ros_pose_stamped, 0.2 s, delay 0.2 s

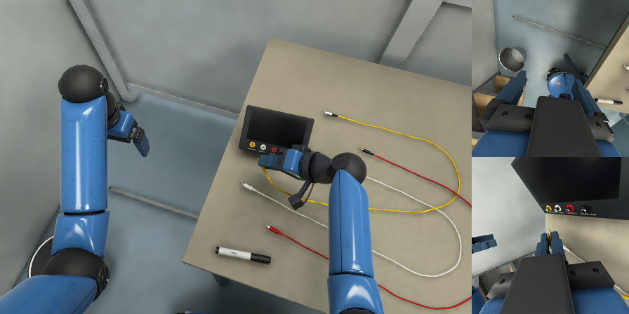R 615 1 79, 20 75 -63, 14 -66 -74, 10. L 547 329 162, 0 0 -100, 0 -100 0, 94. Camera 256 -17 875, 41 11 -91, 23 -97 -1
right_pose: {position: {x: 0.6153, y: 0.0010, z: 0.0792}, orientation: {x: -0.902, y: -0.021, z: -0.123, w: 0.414}}
right_gripper: {position: 0.0097}
left_pose: {position: {x: 0.5466, y: 0.3287, z: 0.1623}, orientation: {x: 1.000, y: 0.000, z: 0.000, w: 0.000}}
left_gripper: {position: 0.0940}

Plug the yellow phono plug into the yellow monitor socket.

right_pose: {position: {x: 0.6220, y: -0.0011, z: 0.0874}, orientation: {x: -0.895, y: 0.119, z: -0.079, w: 0.423}}
right_gripper: {position: 0.0000}
